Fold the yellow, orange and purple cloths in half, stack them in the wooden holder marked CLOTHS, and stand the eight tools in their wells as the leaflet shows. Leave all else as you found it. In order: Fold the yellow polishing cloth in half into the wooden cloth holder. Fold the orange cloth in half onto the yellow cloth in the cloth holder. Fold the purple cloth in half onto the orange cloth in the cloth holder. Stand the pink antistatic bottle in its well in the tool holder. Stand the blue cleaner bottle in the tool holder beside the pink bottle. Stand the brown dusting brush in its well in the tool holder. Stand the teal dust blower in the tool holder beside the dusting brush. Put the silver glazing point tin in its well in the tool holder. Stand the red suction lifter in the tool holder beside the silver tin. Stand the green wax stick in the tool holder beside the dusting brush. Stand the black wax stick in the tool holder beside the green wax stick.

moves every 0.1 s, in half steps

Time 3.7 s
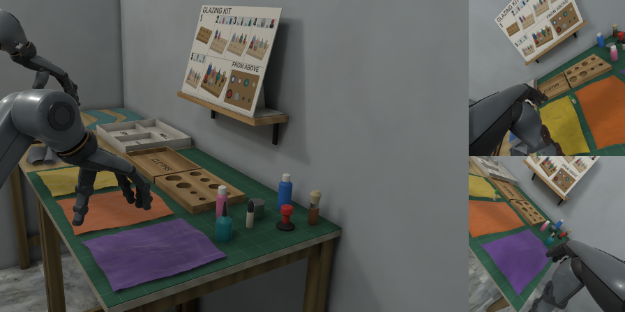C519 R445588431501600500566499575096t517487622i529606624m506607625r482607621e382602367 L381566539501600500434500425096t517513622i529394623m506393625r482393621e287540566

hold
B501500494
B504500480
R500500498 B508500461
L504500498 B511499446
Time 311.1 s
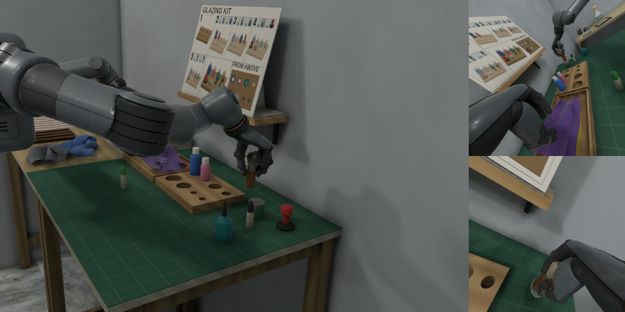C519 R515600522497599510592499538019t517527623i525561625m506563624r486543557e464547420 L422596615525597491410526535028t517476623i526431625m506431624r487460566e306567601

R456516555502486500500
R458520554500488500500
R458526554500490500500e508522535
R464528550500492500500e508518535
R471532543500494500500e504524533
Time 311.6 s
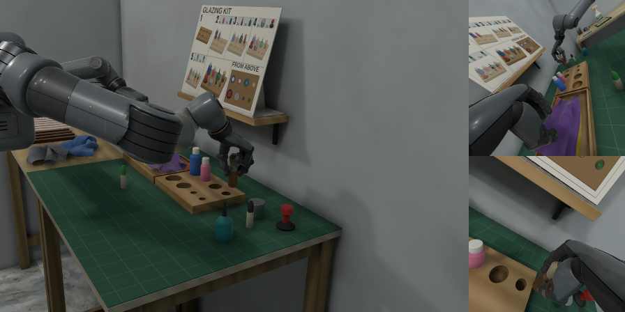C519 R504607536496599510588499547019t517527623i525561625m506563624r486543557e466553429 L422597615525597491410526535028t517476623i526431625m506431624r487460566e306567601

R478532534t500507499
R485530527502498500500
R490526519
R493516511
R497508506
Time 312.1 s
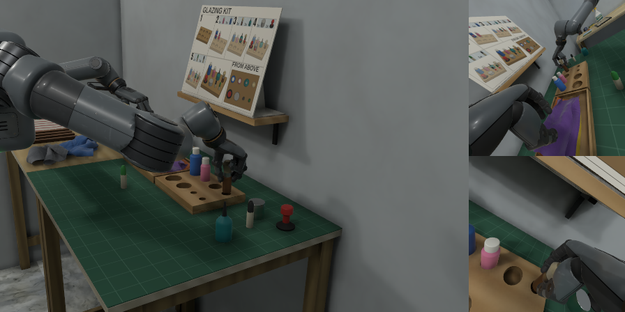C519 R500614542496599510588498548019t517526624i525561624m506562624r486543557e465559435 L422597615524597491410526535028t517476623i526431625m506431624r487460566e306567601

hold
hold
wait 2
R498500498
R498504498
R500506498
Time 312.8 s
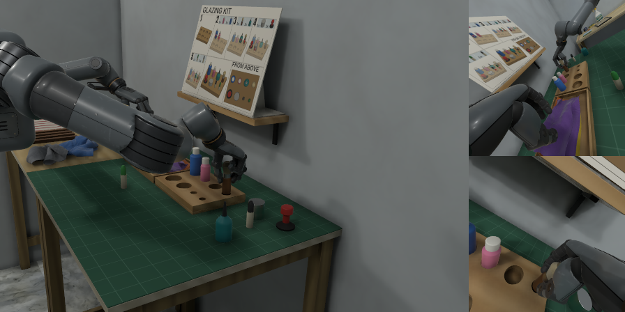C519 R500615542496599511588498548019t517526624i525561624m506562624r486543557e465559435 L422597615525597491410526535028t517476623i526431625m506431624r487460566e306567601

R500508498
R500508500
R500510500
R500512500
R500514500
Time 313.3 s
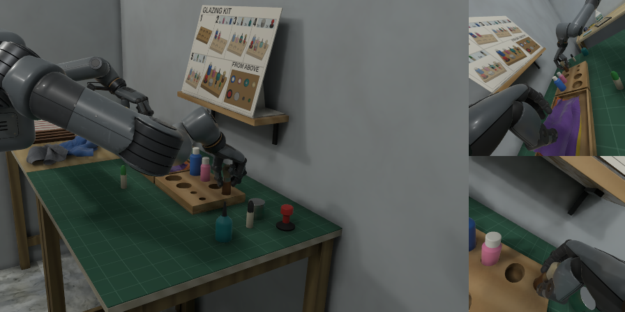C519 R500617542496599510588498548019t517526624i525561624m506562624r486543557e465560435 L422597615525597491410526535028t517476623i526431625m506431624r487460566e306567601

R498512500
R498510500
R500508500
hold
hold
R498502498t500506498i500497499m500497499
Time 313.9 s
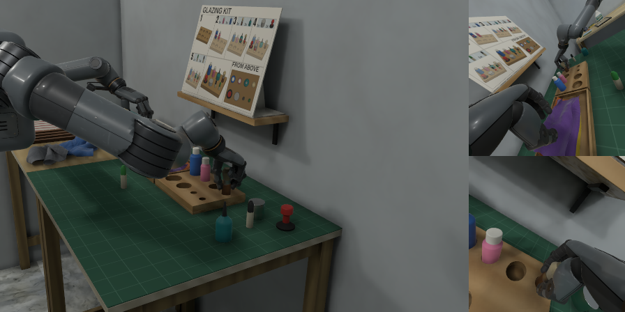C519 R500619542496599511588498548019t517526624i525561624m506562624r486543557e464562435 L422597615525597491410526535028t517476623i526431625m506431624r487460566e306567601

Rt500502500i500499500m500499500
R498502498t500499500i500501500m500501500
Rt500499500i500502500m500501500
R496502498t500498500i500502500m500502500
Rt500497500i500502500m500502500
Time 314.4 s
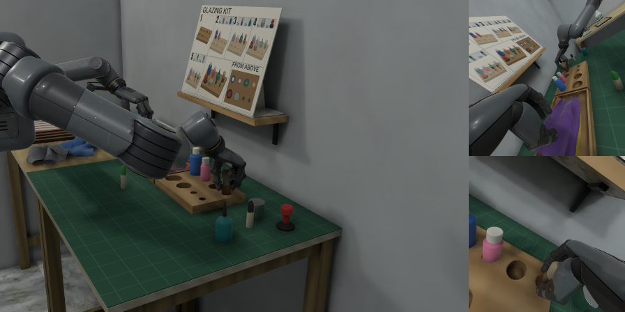C519 R500620541496599510588498548022t517525624i525563625m506564624r486543557e464562435 L422597615525597491410526535028t517476623i526431625m506431624r487460566e306567601

R498494500t500494500i501507500m500506500r500499502
R500484500t500490500i501513500m500512500r500499505
R500470500t500487500i502517500m500516500r500499505
R500458500498500500500t500491500m500512500r500499505
R500444498498498500500r500499505e511468495
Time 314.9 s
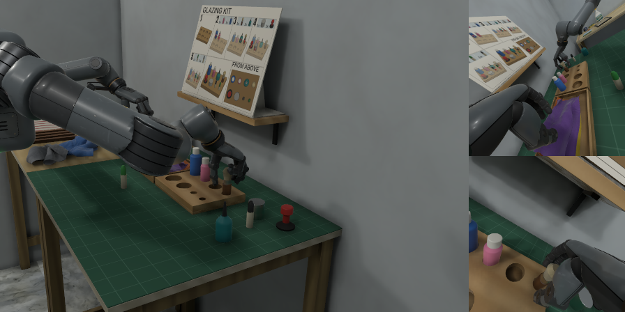C519 R500614541496599510588499548051t517512624i527580625m506580625r487542562e465559434 L422597615525597491410526535028t517476623i526431625m506431624r487460566e306567601

R501436494496496500500t500499500r500499504e511460491
R500442480494494499500r500499503
R497454470492490499500
R499470454492488497500
R500482442494486497500
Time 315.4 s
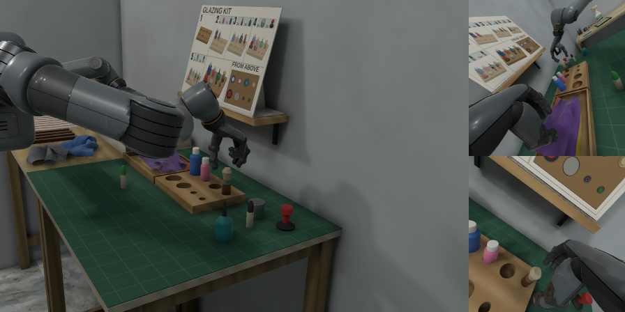C519 R499601534497600504584500554054t516511624i527582625m506582625r487540566e466550428 L422597615525597491410526535028t517476623i526431625m506431624r487460566e306567601

R500492432496482498500
R500494426496482498500
R501494422496482498500
R500496424494482497500
R498500427494484495500
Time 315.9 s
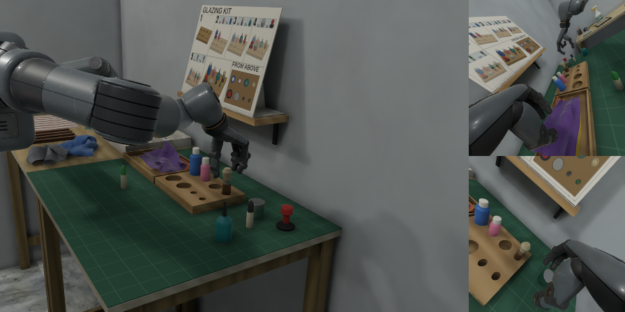C519 R500599514500600500574500568054t516511624i527582625m506582625r487540566e459538410 L422596615525597491410526535028t517476623i526431625m506431624r487460566e306567601

R498502427494484495500
R496502427494484495500
R496504427494486495500
R496506431494486495500
R497510439496488496500
